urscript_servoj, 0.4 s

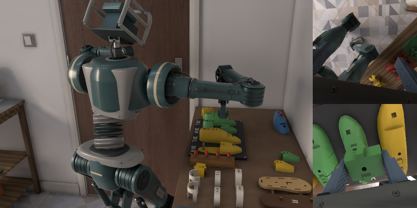R joints 74 78 -75 120 -93 91 -66, 370 -341 123, 0 0 -100, -95 -31 0, 54. L joints 96 41 -78 142 105 -96 148, 250 120 202, 1 -1 -100, 70 -71 1, 110. Torso joints 349. Base. Camera -965 -794 716, 79 49 -36, 51 -86 -4
servoj([1.2990, 1.3539, -1.3162, 2.0963, -1.6246, 1.5894, -1.1525]) # right
rq_move(129) # right
servoj([1.6731, 0.7095, -1.3631, 2.4811, 1.8294, -1.6717, 2.5749]) # left
rq_move(0) # left
set_torso([0.349])
set_base([0.000, 0.000, 0.0000])

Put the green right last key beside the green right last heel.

servoj([1.2850, 1.2411, -1.3666, 2.0688, -1.6738, 1.5513, -1.0680]) # right
rq_move(160) # right
servoj([1.6745, 0.7111, -1.3602, 2.4807, 1.8343, -1.6722, 2.5735]) # left
set_torso([0.348])
set_base([0.000, 0.000, 0.0002])
